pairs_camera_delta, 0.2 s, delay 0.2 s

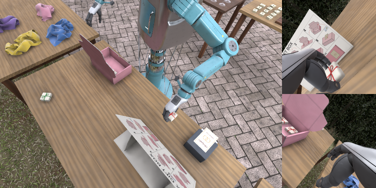R -338 -524 1203, -14 63 76, -65 52 -55, 72, tips 15 3 124, 21 90 126, 4 91 125. L 154 108 852, 5 64 77, 75 -53 39, 49, tips 15 -11 124, 21 -75 126, 4 -75 126. Base. Camera 1669, 4 -55 -83

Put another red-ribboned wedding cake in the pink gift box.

R: position x=+0 y=+0 z=+0 thumb thumb_x=+0 thumb_y=+0 thumb_z=+0 index index_x=+0 index_y=+0 index_z=+0 middle middle_x=+0 middle_y=+0 middle_z=+0 | L: position x=-60 y=-68 z=+43 rotation rx=-0.4 ry=+9.4 rz=+14.4 grip=-15 thumb thumb_x=+0 thumb_y=-7 thumb_z=+0 index index_x=+0 index_y=+3 index_z=-1 middle middle_x=+0 middle_y=+3 middle_z=-1
